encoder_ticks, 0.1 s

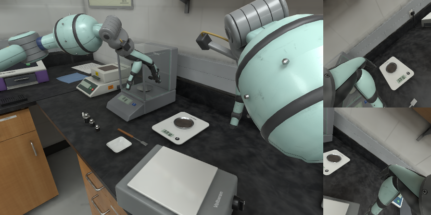R joints 90 48 -61 104 -114 95 -131, 585 -232 276, 0 0 -100, 100 0 0, 96, tips 15 -12 123, 21 106 124, 4 106 125, -13 107 122. L joints 101 42 -83 102 70 -81 55, 604 159 232, 0 1 -100, -100 10 0, 96, tips 14 19 120, 22 -113 121, 4 -115 124, -13 -115 119. Torso joints 418. Camera 184 -369 488, 62 63 -47, 72 -69 1
3076,2591,1354,3231,754,3133,554,96,15,-12,123,21,106,124,4,106,125,-13,107,122,3193,2528,1103,3210,2839,1132,2674,96,14,19,120,22,-113,121,4,-115,124,-13,-115,119,418

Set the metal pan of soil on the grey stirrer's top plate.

3074,2592,1354,3232,754,3132,555,96,15,-12,123,21,106,124,4,106,125,-13,107,122,3161,2475,1078,3120,2809,1198,2641,96,14,19,120,22,-115,120,4,-115,124,-14,-115,119,419
